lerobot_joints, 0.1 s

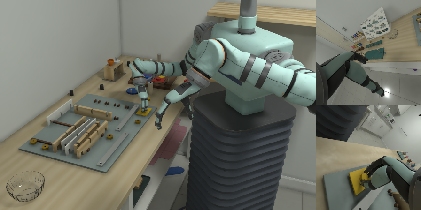R joints -6 38 9 115 110 -109 -28, 309 -315 35, 0 0 -100, 25 97 0, 17, tips 13 23 104, 18 53 105, 4 52 105. L joints 70 88 -42 113 108 -94 74, 484 316 361, 0 0 -100, -100 0 0, 81, tips 13 10 103, 18 -89 104, 3 -90 105. Torso joints 295. Base. Camera 860 995 828, -38 -79 -48, -91 42 2
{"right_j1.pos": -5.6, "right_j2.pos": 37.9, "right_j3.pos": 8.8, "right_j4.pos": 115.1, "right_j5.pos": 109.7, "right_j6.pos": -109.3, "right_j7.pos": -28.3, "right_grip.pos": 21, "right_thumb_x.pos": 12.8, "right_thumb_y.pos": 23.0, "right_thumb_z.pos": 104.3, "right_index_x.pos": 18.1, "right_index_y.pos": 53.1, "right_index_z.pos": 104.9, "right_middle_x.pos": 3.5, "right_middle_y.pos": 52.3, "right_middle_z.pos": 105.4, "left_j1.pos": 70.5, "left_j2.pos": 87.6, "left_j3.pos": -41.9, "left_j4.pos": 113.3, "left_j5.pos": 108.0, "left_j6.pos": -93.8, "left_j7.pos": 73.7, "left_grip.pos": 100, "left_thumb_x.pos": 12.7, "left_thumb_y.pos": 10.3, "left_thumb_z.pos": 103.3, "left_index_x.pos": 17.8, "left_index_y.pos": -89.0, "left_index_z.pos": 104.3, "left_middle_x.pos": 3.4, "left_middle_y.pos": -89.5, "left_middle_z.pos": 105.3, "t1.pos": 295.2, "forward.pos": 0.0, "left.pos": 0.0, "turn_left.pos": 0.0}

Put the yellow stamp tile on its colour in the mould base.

{"right_j1.pos": -6.4, "right_j2.pos": 42.5, "right_j3.pos": 10.7, "right_j4.pos": 119.0, "right_j5.pos": 113.6, "right_j6.pos": -108.5, "right_j7.pos": -23.6, "right_grip.pos": 3, "right_thumb_x.pos": 13.4, "right_thumb_y.pos": 34.4, "right_thumb_z.pos": 101.5, "right_index_x.pos": 17.7, "right_index_y.pos": 47.3, "right_index_z.pos": 103.2, "right_middle_x.pos": 3.8, "right_middle_y.pos": 46.7, "right_middle_z.pos": 103.3, "left_j1.pos": 70.5, "left_j2.pos": 87.7, "left_j3.pos": -41.9, "left_j4.pos": 113.3, "left_j5.pos": 108.0, "left_j6.pos": -93.8, "left_j7.pos": 73.7, "left_grip.pos": 100, "left_thumb_x.pos": 12.7, "left_thumb_y.pos": 10.3, "left_thumb_z.pos": 103.3, "left_index_x.pos": 17.8, "left_index_y.pos": -89.0, "left_index_z.pos": 104.3, "left_middle_x.pos": 3.4, "left_middle_y.pos": -89.5, "left_middle_z.pos": 105.3, "t1.pos": 295.2, "forward.pos": 0.0, "left.pos": 0.1, "turn_left.pos": 0.0}
